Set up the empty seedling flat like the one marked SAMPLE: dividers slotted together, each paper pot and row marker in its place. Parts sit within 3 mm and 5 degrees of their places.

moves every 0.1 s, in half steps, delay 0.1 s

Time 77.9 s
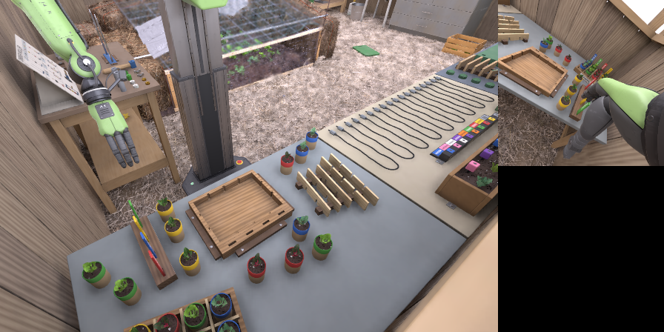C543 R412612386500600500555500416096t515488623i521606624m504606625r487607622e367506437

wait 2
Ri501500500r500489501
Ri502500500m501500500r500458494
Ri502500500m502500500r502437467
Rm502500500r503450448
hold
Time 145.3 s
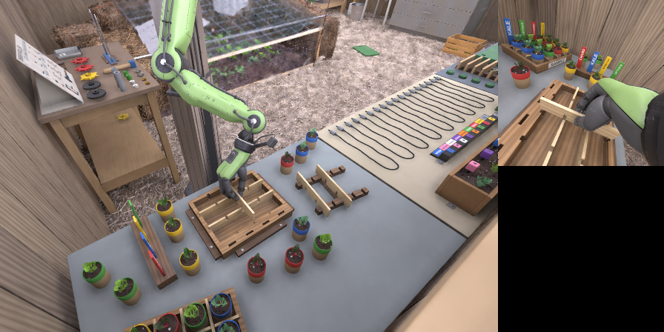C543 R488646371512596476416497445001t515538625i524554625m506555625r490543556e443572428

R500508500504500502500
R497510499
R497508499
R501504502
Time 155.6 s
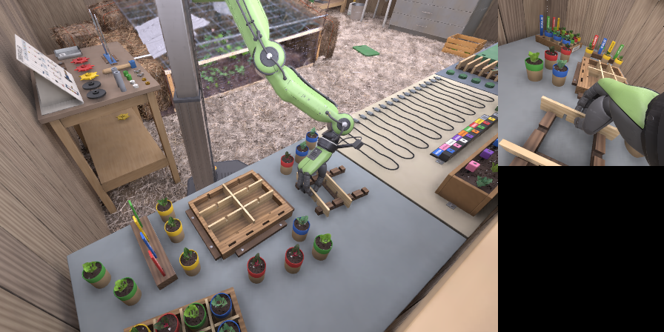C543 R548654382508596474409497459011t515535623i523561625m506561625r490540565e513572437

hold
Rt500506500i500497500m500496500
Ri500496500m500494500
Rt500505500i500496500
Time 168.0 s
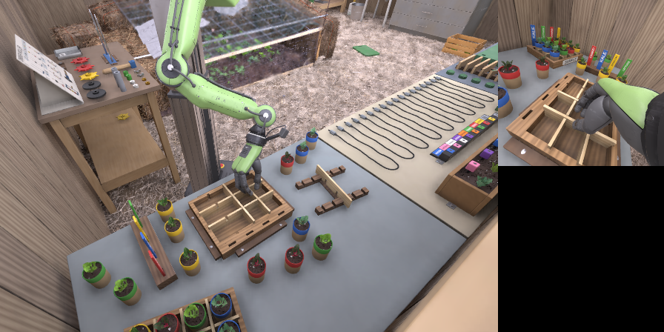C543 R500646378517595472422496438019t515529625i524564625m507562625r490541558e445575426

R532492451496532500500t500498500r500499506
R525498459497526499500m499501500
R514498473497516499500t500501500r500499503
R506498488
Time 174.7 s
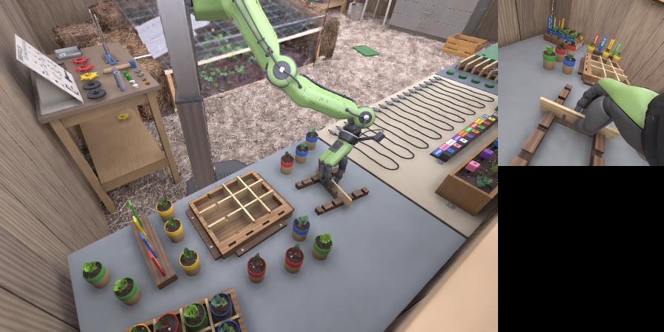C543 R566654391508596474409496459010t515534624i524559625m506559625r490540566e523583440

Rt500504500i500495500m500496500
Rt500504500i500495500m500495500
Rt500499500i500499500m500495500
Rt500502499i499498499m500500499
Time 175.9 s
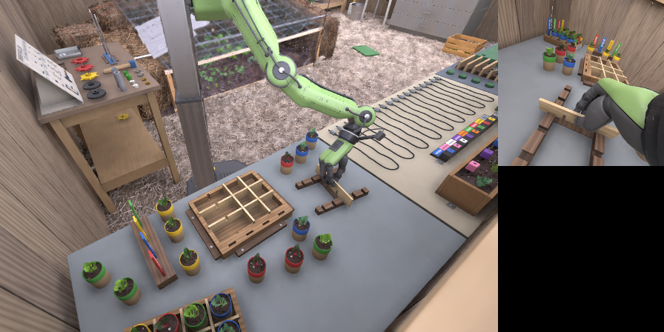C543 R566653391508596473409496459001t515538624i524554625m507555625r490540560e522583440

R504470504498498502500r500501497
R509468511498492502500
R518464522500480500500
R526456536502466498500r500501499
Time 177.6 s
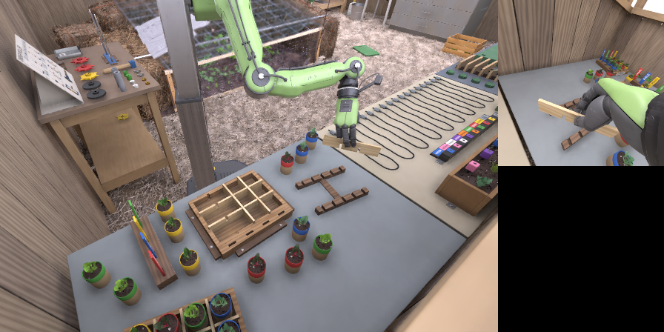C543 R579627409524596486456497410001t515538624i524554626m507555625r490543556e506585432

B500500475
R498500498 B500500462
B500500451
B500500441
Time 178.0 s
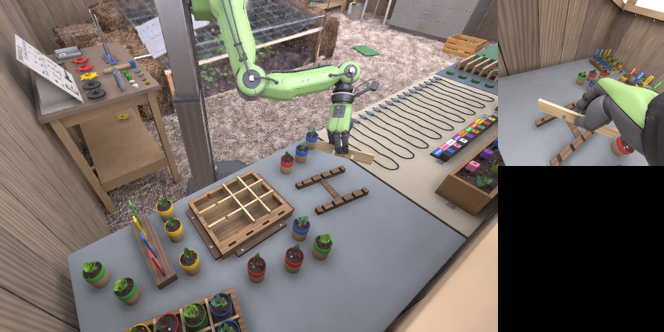C543 R569627399522596484448497414001t515538624i524554626m507555625r490543556e499585428

B500500434
R498500501 B500500428
B500500425
B500500425
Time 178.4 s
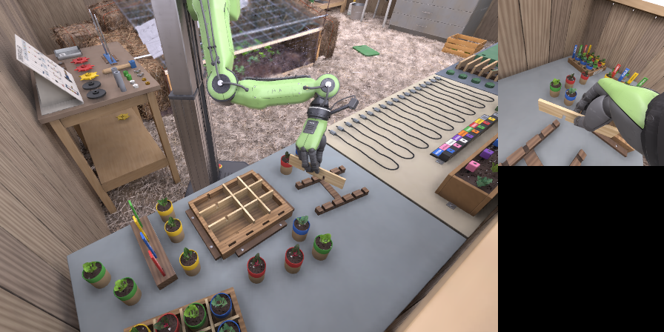C543 R541628378518596479432497427001t515538624i524554626m507555625r490543556e480585422

B500500427
B500500431
B500500437
B500500445
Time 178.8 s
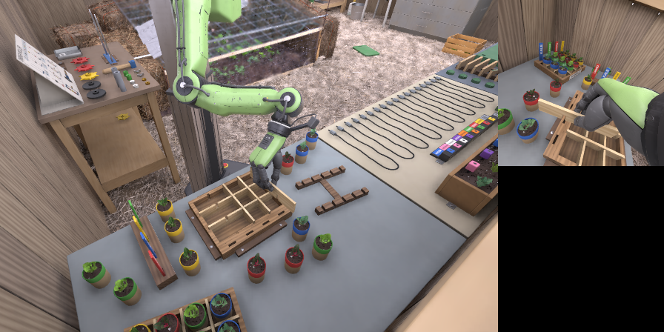C543 R508628363513596476418497443001t515538624i524554626m507555625r490543556e457585419

R500498500 B500500455
B500500468
R501498502 B500500481
Rt503513495i498493498m499494497
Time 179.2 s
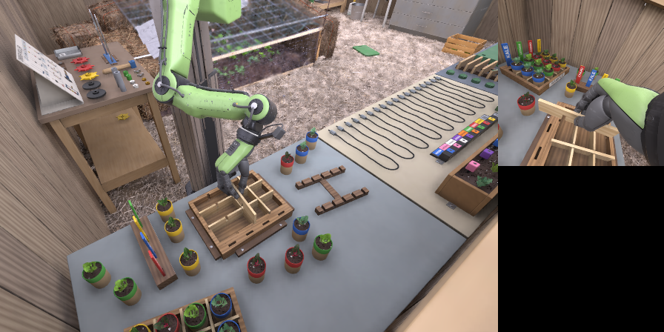C543 R488627358510596474411497454001t515538624i524554626m507555625r490543556e443585420

R504498502
hold
R500500500
hold
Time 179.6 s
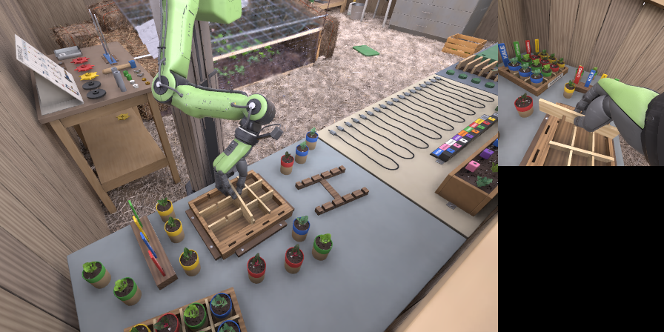C543 R488627358510596475411497454001t516538624i524554626m507555625r490543556e442585420

hold
R499502501
R497510506
R491522511500502500500
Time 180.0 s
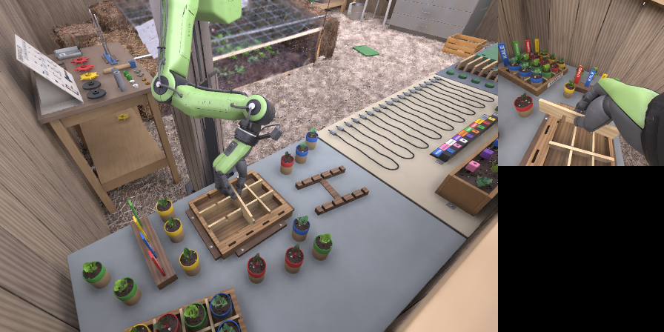C543 R488628358510596474411497454001t516538624i524554626m507555625r490543556e442585420

R481536515
R470546517499498499500
R462548518497494500500
R460542515497490503500
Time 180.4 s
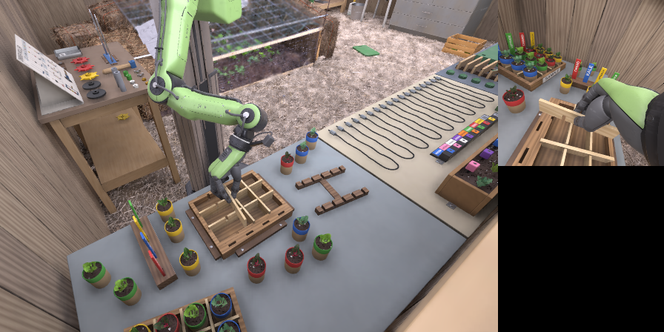C543 R483636361511596474411497454001t516538624i524554626m507555625r490543556e438587423

R466530510498490504500
R477520505500490503500
R489510502
hold
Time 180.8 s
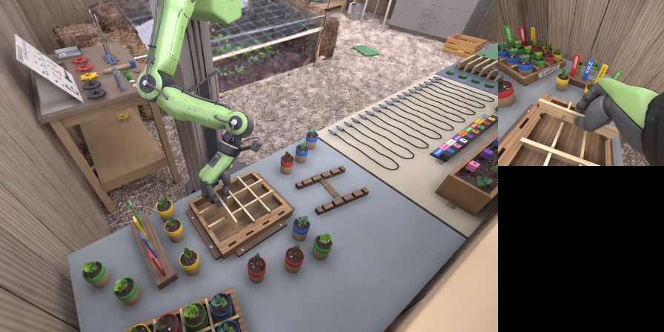C543 R476642363511596474415495447001t516538624i524554626m507555625r490543556e429587426

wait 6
Rt501513496m499494498
hold
hold
R500504500499496499500
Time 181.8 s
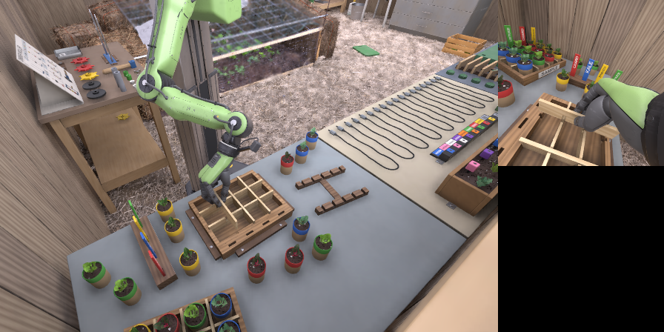C543 R476642363511596474415495448001t515538624i524554626m506555625r490543556e429586426

R497508500496494496500
R497510500
R497510500500500497500
R500510500
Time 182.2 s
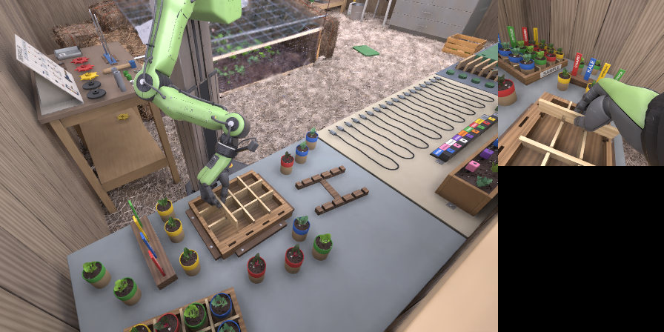C543 R475644363514595473416496445001t515538624i524554626m506555625r490543556e427586426

R501508499
R503506500503500500500
R500508500503500503500
R499508499503500503500
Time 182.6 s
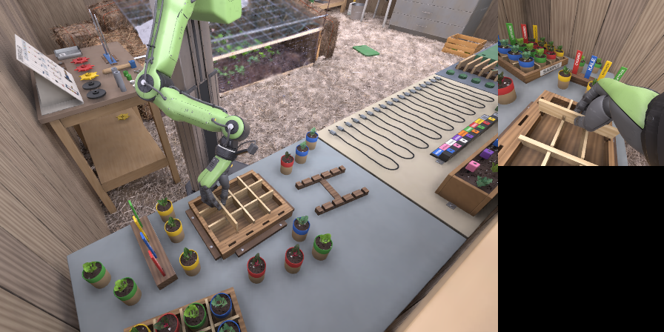C543 R476646363514596474416497446001t515538624i524554626m506555625r490543556e428587427

R499510499
R500508500
R501504501500500500500
R503502503
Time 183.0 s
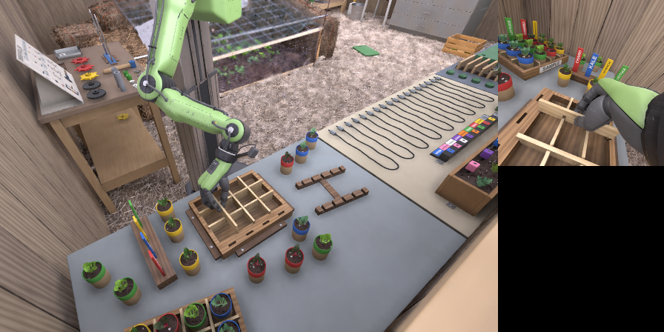C543 R475648363513596476416497445001t515538624i524554626m506555625r490543556e429587427

R506500503501500499500
R506502500
R503504497
R500506497
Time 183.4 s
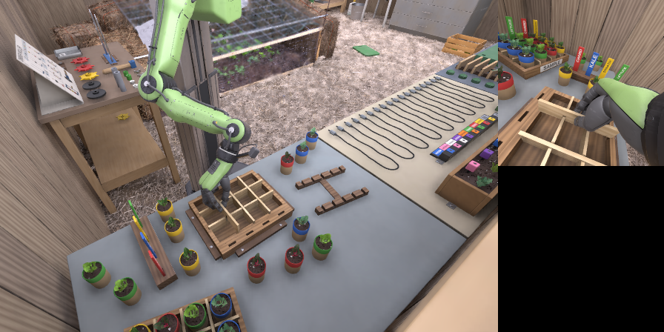C543 R476648363514596476416498445001t515538624i524554626m506555626r490543556e430588427

R497504497
R497504497
R499504496
R499504499499500499500
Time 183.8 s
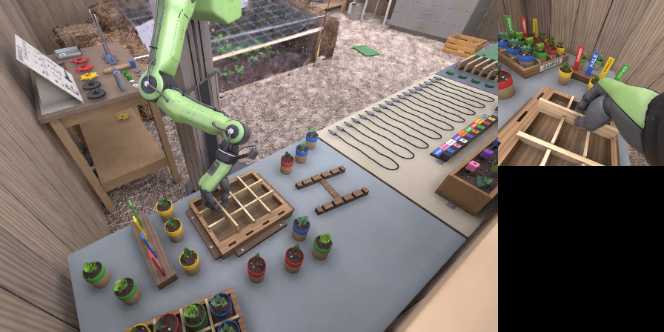C543 R476649363514596476416498446001t514538624i524554626m506555626r490543556e430588427

R499502501497500497500
R499502501
R500502500
hold
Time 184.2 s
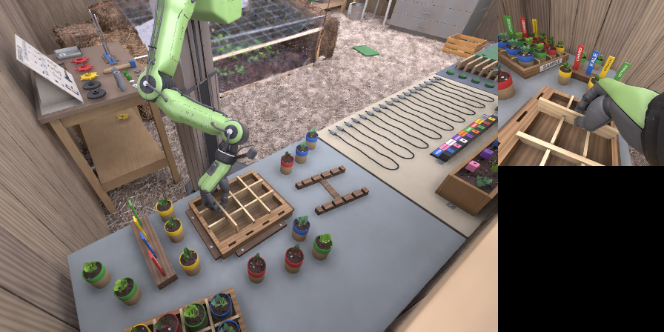C543 R475650363515596475416499446001t515538624i524554626m506555626r490543556e429588428

hold
hold
hold
hold
R501494501503502506500
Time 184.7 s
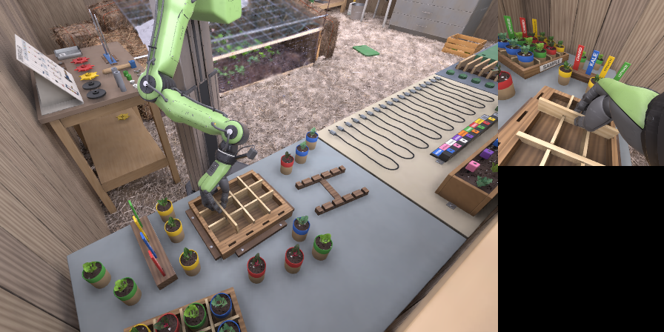C543 R475650363515596475416499446001t515538624i524554626m506555626r490543556e429588428

R501490501505502509500
R501496501505502506500
R500502500
R497502500
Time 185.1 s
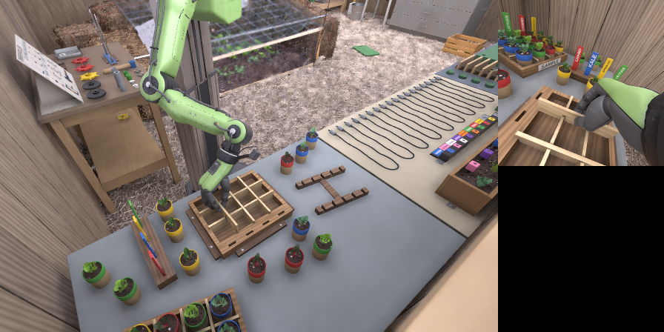C543 R476649363511597478415497447001t515538624i524554626m506555626r490543556e431588427

R496502498
R496504498
R497504497
R501502499501500501500
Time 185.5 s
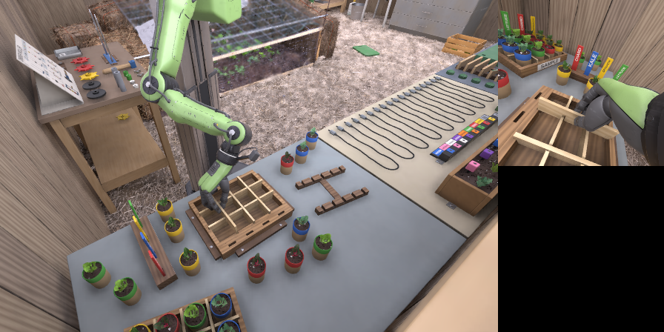C543 R475649363511597478415497447001t515538624i524554626m506555626r490543556e431588427

R504500499503500503500
hold
hold
hold
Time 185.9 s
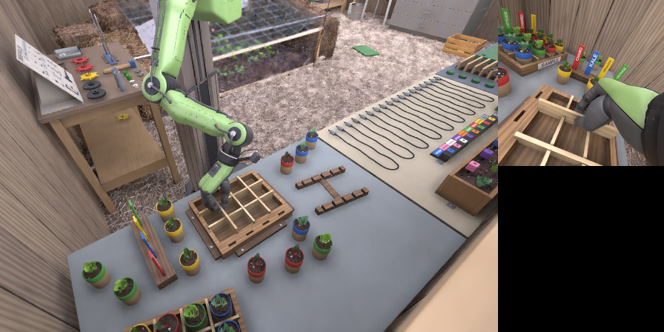C543 R475650362509597479415497447001t515538624i524554626m506555626r490543556e432588427

R500500500500500500500
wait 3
R501500501499500499500
R500502503497500497500
R500504500497500497500
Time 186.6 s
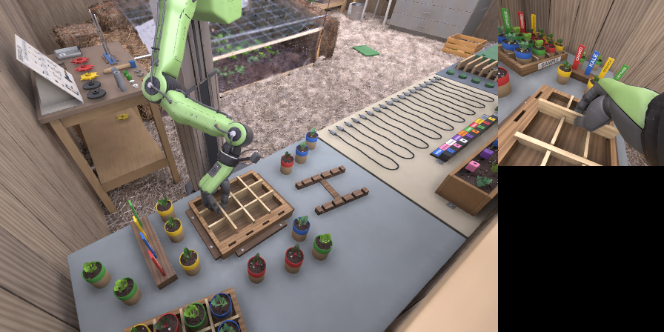C543 R475650362510597479415497447001t515538624i524554626m506555626r490543556e432589427

hold
R501502501
hold
R499504501500500500500t502512496m500493496
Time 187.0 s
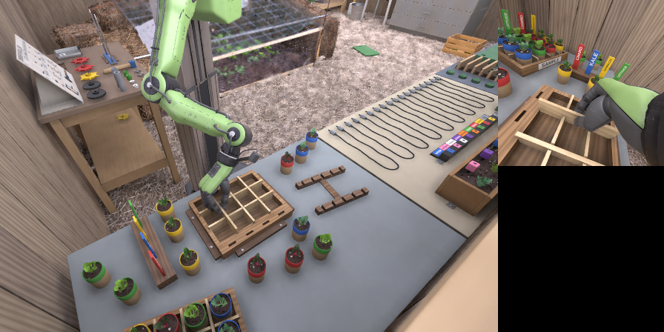C543 R475650362511597478415498447001t515538624i524554626m506555626r490543556e432589427

hold
R499502501
R500504500
hold
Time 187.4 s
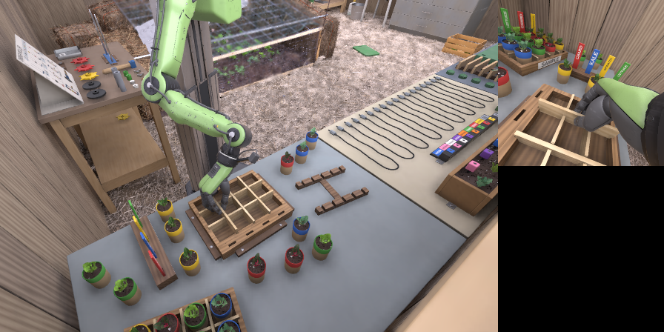C543 R475651363512597478415498447001t515538624i524554626m507554625r490543556e431589428

hold
hold
R500502500
R500512500e501512499
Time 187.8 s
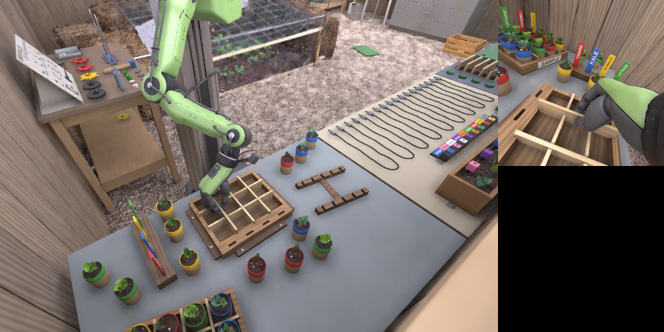C543 R475651363512597478415498447001t515538624i524554626m507554625r490543556e432589428

R500520500e501522499
R500516500
hold
hold
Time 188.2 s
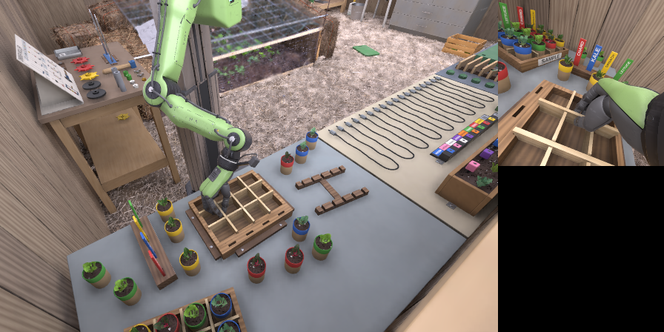C543 R475654363512597478415498447001t515538625i524554626m507554625r490543556e432592428

hold
R500500500t501510497i499495498m499495498
R500498500t500503499i500498499m500498499
R500492500497500500500t500499500i500501500m500501500
R500486500496500498500t500498500i500502500m500502500
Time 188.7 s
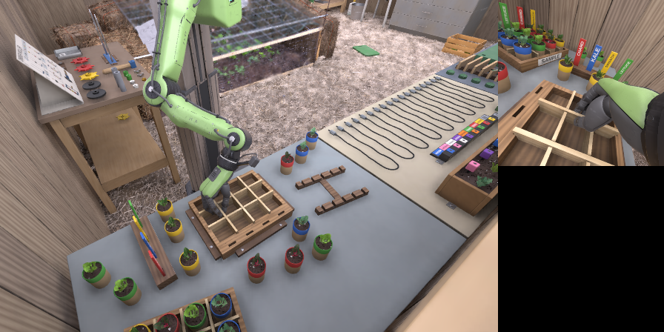C543 R475654363512597478415498447002t515537625i524554626m506555625r490543556e432592428

R500480500496502498500t500497500i500504500m500503500
R500476503493502498500t500496500i500505500m500504500
R500474503493500498500t500489500i499513500m500512500r500498504
R501476501493500498500t500483500i499517500m500517500r500499505
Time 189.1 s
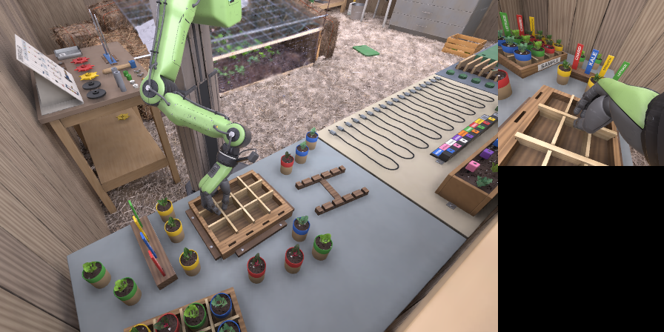C543 R475650363513596475415497448009t515533625i524558626m506558625r490543556e429590427

R500486500t500477499i499521499m500520500r500499506
Rt500480499i500521499m500521500r500499506
Rr500499505
R501500501499500499500
